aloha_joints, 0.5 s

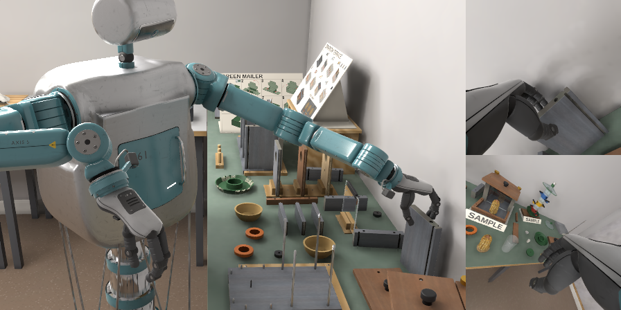R joints 112 73 -102 124 67 -69 55, 462 -311 304, 0 0 -100, 100 1 0, 35, tips 15 21 125, 22 72 125, 4 72 125. L joints 66 34 -58 59 12 -74 77, 667 432 175, 17 21 -96, -61 -75 -27, 41, tips 15 -19 125, 21 -75 125, 4 -75 125. Torso joints 379. Base. Camera 1040 -772 788, -60 71 -36, 76 65 2
[1.150, 0.591, -1.013, 1.035, 0.203, -1.293, 1.343, 0.43, 0.015, -0.019, 0.125, 0.021, -0.075, 0.125, 0.004, -0.075, 0.125, 1.954, 1.281, -1.772, 2.162, 1.176, -1.197, 0.958, 0.37, 0.015, 0.021, 0.125, 0.022, 0.072, 0.125, 0.004, 0.072, 0.125, 0.379, 0.000, 0.000, 0.000]

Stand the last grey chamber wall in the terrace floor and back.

[1.128, 0.566, -1.057, 0.965, 0.192, -1.224, 1.397, 0.43, 0.015, -0.018, 0.125, 0.021, -0.075, 0.125, 0.004, -0.075, 0.125, 1.953, 1.281, -1.773, 2.162, 1.175, -1.196, 0.959, 0.37, 0.015, 0.022, 0.125, 0.022, 0.072, 0.125, 0.004, 0.072, 0.125, 0.379, 0.000, 0.000, 0.000]
